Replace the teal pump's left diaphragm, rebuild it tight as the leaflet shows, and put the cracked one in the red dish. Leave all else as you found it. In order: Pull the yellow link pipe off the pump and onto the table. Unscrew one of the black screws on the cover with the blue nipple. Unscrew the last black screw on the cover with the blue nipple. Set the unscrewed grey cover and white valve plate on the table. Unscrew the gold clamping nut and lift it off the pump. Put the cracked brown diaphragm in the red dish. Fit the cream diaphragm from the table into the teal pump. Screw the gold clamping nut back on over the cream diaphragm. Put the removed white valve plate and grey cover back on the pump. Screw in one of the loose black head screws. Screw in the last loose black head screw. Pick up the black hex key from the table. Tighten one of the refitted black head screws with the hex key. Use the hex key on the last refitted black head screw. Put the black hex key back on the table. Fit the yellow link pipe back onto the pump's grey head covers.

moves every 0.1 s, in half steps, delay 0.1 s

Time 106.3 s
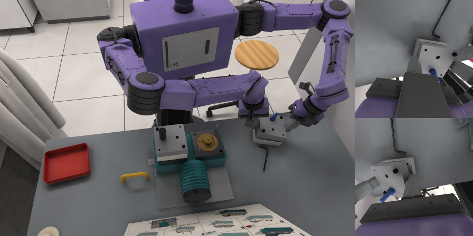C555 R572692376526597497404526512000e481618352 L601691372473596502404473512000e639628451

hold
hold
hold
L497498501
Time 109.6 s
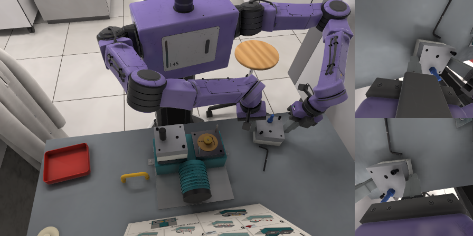C555 R571697376526596497404526512000e481617352 L600693372473596502405473512000e639628450

R496500500
hold
hold
hold
R500498500501500498500 L500502500502500501500
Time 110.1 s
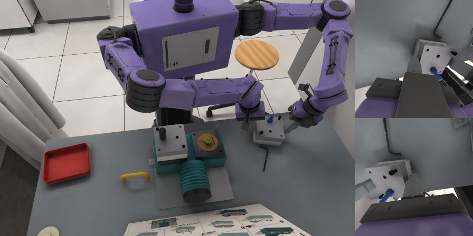C555 R570697376526596497404526512000e481616352 L601693372473596502404473512000e639628451

R500496500499500497500 L498504499503500504500
R502490501498500495500 L496506498503502506500
R504488502499502493500 L492508498503502506500
R506488501499502493500 L489506499502502505500
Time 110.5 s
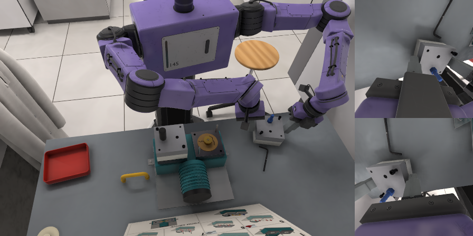C555 R571696376528596496405528512000e480616352 L601694372471596504405471512000e639628450

R509490500 L487504500
R510494498500500496500 L487500502
R512496499 L487498502
R514494499 L486498504
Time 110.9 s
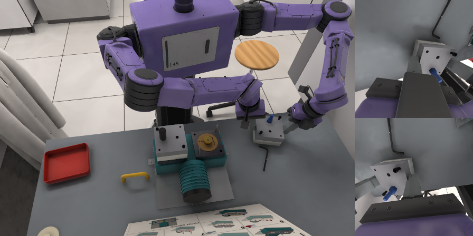C555 R571695376530595496406530513000e480615352 L600695372470595504406470513000e639628449

L486496504
R514492499 L486496504500502504500
R514492499 L485496503500504504500
R513492500500502496500
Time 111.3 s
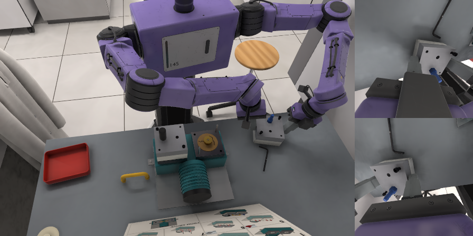C555 R572695376529596496405529513000e480615352 L600694372471596504405471513000e639628449

R512492502
R512492502498504495500
hold
hold
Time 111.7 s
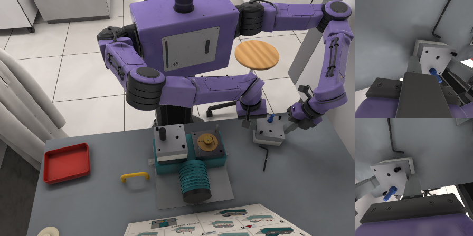C555 R572695376528596496405529514000e481615353 L600694372472596504405472514000e639627449

hold
hold
hold
hold
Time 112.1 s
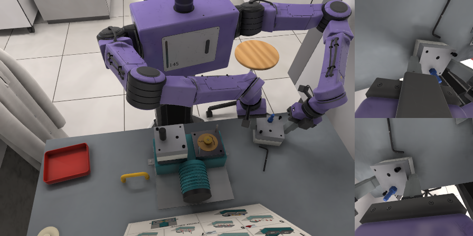C555 R572695377528596496405529514000e481614353 L600694372472596504405472514000e639627449

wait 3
R513496498
R510498498 L485500503
R510500498 L485502503
R504500500 L489504503
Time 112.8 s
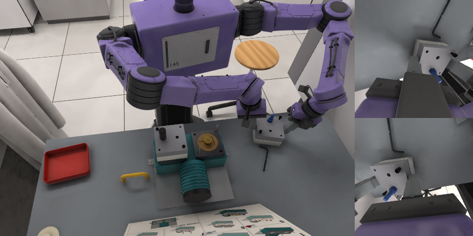C555 R572695377528596495405529514000e481614353 L600694372472596504405472514000e639627449

R500498500 L495502502
R496498500 L502502501
R490498502500500496500 L507502499
R487498502 L510502498
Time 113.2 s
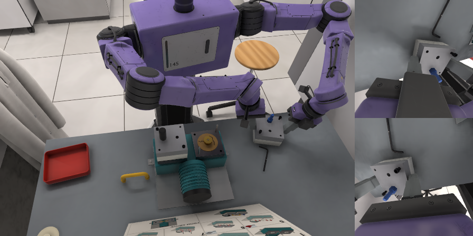C555 R572695377530595495406531514000e481614353 L600695372470595505406470515000e639628449

R487500502 L510500498
L507500499
hold
hold
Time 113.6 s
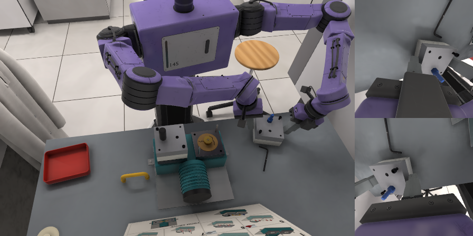C555 R570695377531595495406531515000e479614352 L601695372469595505406469514000e639628449

hold
hold
R495482502e490496497 L505482498
R490466502e486490497 L510464498
R486452501 L513450498
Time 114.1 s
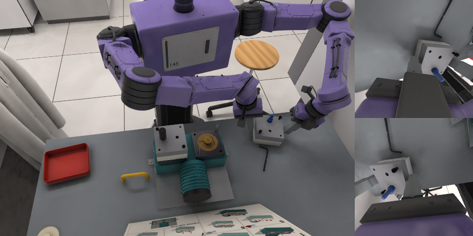C555 R570694377531595496406531514000e479614352 L602694372469595505406469514000e639628449

R484448500 L513450498
R484452500 L510464498
R484456496 L505478498
R467450485501500503500 L498482499500504500500
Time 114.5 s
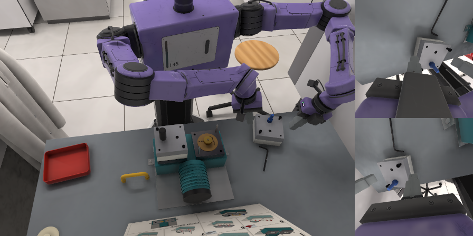C555 R567686377531595495406532514000e475610352 L604687371469595504406469514000e639626451

R444440473502500505500e438468492 L492478498497514501540
R420430459501500507500e414468488 L473464495489538499540
R403426453502500508500e396470490 L454454489479566498527
R391426449502500510500e387472494 L436450484470594497500
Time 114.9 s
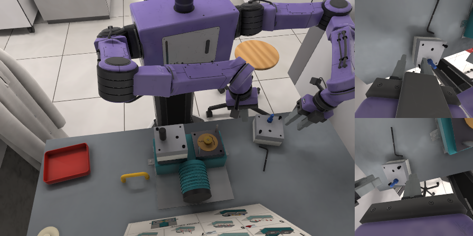C555 R558676373529596496406529515000e466605350 L602682371470595505408470526042e639625450

R388426447502500510500e384474501 L424454480465612497500e492490455
R384432445501500512500e384480508 L418462479465624497500e492490443
R383438442502500513500e384488513 L414470479466630495500e488492437
R380446440502498513500 L414474479466632495500
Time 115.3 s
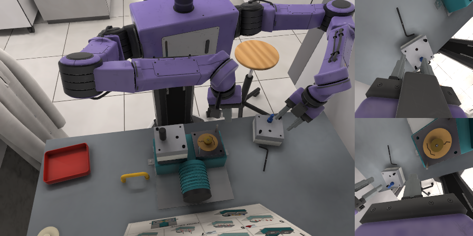C555 R540664364524597496404525515000e447600350 L590675368475597504442481579042e638623443

R376452438502498513500 L412476478468632496500
R374456439502500513500 L414476479471632496500
R374456439502500513500e396510533 L414476479471632496500e474498425
R374456439502500513500e401514536 L414476479472632497500e471502423
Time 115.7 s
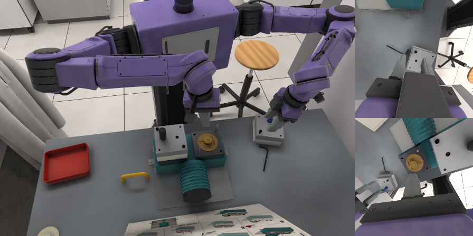C555 R520656354519598497403519515000e428600354 L576671364481598504512499599042e635621432

R375458437502500513500e409518538 L414476479475632496500e466506420
R373464437501500512500e417518542 L414476479478634495500e459504419
R374474435502500513500e424524541 L414476479478634495500e456506417
R373494437502500513500e428532537 L414478479480634494500e446508419
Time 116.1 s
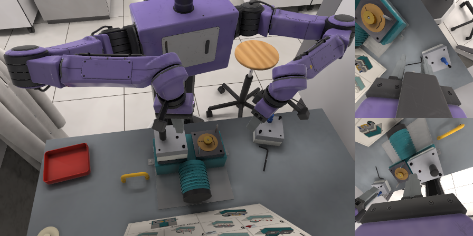C555 R500650344513599498402513515000e413603360 L562667360486599503577509563042e630621419

R375516437502500513500 L414476479482634495500e443512420
R376536438502500513500 L414478479485634494500e438512421
R376550438501500512500 L412476478487634495500e431516422
R378556439501500512500 L414476479488634493500e426514426
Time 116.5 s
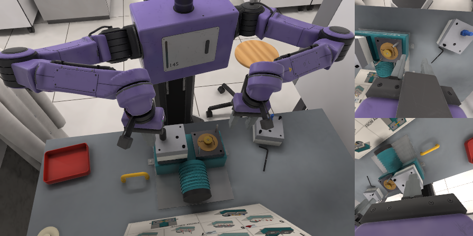C555 R480652334507600499401507515000e401609366 L548664357491600502599509492042e621623406

R383556444501500512500 L414476479490634493500e421516431
R404548455502502510500 L416476480492634494500e415518434
R428536466 L420478480494628494500e414522440
R457522479499500506500 L434482483496606495500
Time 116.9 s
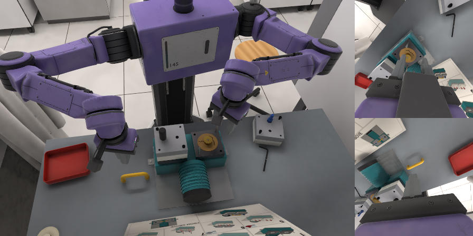C555 R463660325502600500401502515000e393617371 L534660353497600502566503425042e608625394

R478512490500500504500 L450488487496580495500
L472492494497548496500
L486496497
L496498500
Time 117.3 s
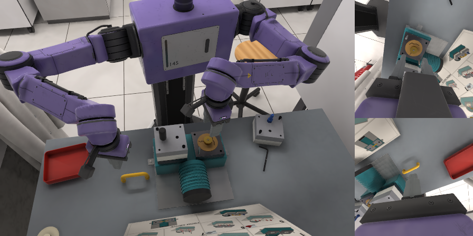C555 R459662323500600500401500515000e392618372 L526657351500600501528501404042e598627387

hold
hold
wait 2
Re503508499 L500510500
L500522500
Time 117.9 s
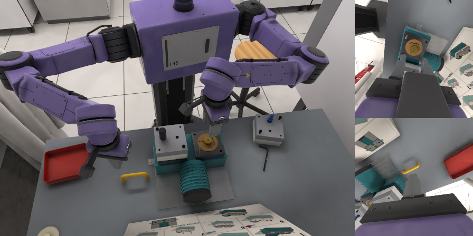C555 R459662323500600500401500515000e392618372 L526657351500600500527500404042e597627387

L500542500
L500556500
L501568503
L501572503
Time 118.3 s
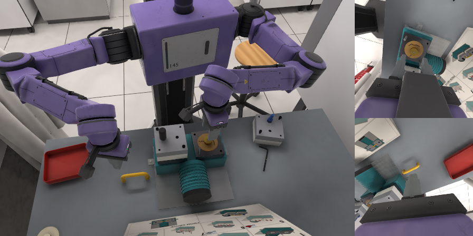C555 R459662323500600500401500515000e392619372 L526664351500600501527500404042e597632387

L499566502e502558505
L500556500
L500538500
L500524500
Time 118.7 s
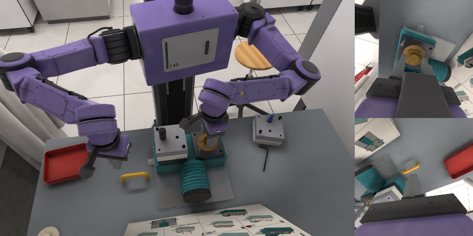C555 R459662323500600500401500515000e392619372 L526675351500600501527501404042e598641388

hold
hold
hold
hold
L500500500500500500460
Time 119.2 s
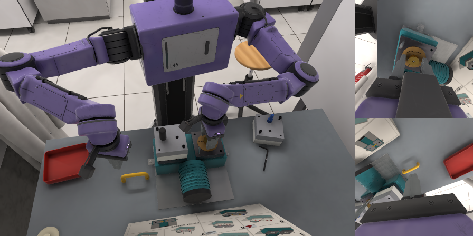C555 R459662323500600500401500515000e392619372 L526677351500600501527500404042e598643388

L500500500500500500460
L500500500500500500469
hold
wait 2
L500500500500450500500
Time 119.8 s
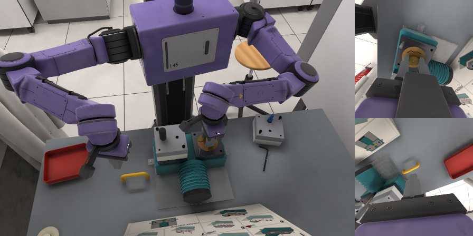C555 R459662323500600500401500515000e392619372 L526677351500600501527501404026e598643388

L500500500500400500500e511464501
L500500500500360500500
Re499496502 L500500500500346500500e512442502
L502500501500342500500
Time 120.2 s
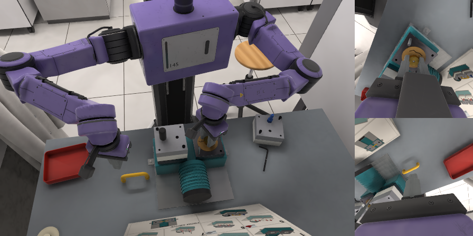C555 R459662323500600500401500515000e392619372 L526677351500600501564501423025e599638388

L502500501501342498500e507434504
L500500500501342498500e504438505
Re501506498 L499500502501340498500
L499500502501340498500
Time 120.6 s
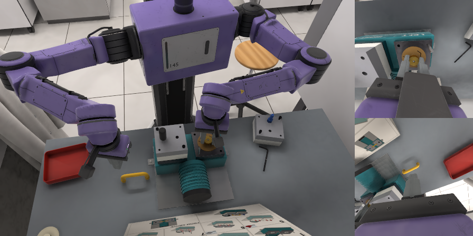C555 R459662323500600500401500515000e392618373 L526677351500600500600500501025e601628389

L499500502501340498500e495434509
L499500502501342498500
L499500502501342498500e488436510
L497500501503340499500
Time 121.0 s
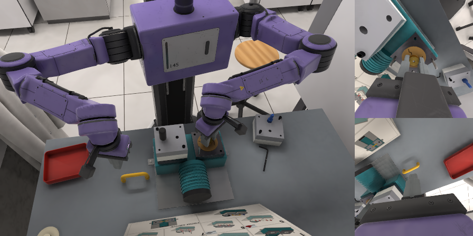C555 R459662323500600500401500515000e392619372 L526677351500600500562500579025e600617390

L497500501503340499500e482436513
L497500501503340499500
L498500499501342498500e475436516
L498500499501342498500
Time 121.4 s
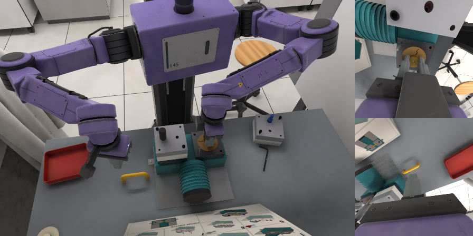C555 R459662323500600500401500515000e392619372 L526677351500600500477500597025e597606392

L498500499500340500500e467438519
L498500499500340500500
L498500499500340500500e458438523
L499500497500342500500
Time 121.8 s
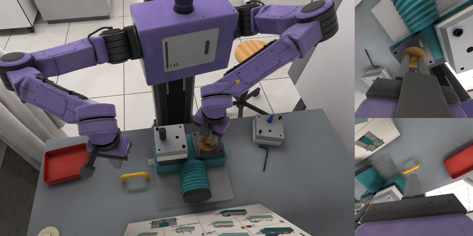C555 R459662323500600500401500515000e392619372 L526677352500600500410500543025e592596395

L499500497500342500500e448442525
L499500497501342498500
L499500497501348498500e442450528
L501500498501390498500
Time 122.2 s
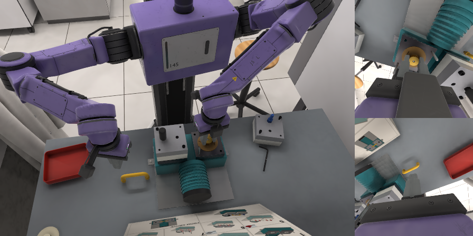C555 R459662323500600500401500515000e392619372 L526677352499600500410500456025e584586400

L501500498499438497515
hold
hold
hold
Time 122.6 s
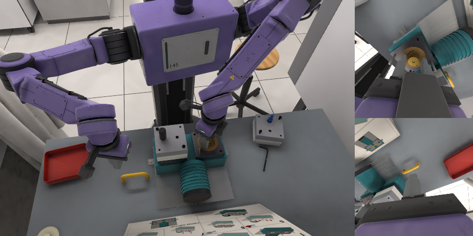C555 R459662323500600500401500515000e392619372 L526677351500600500441500419040e578581402

hold
hold
L500500500499550502500
L500500500499600502500e545534479
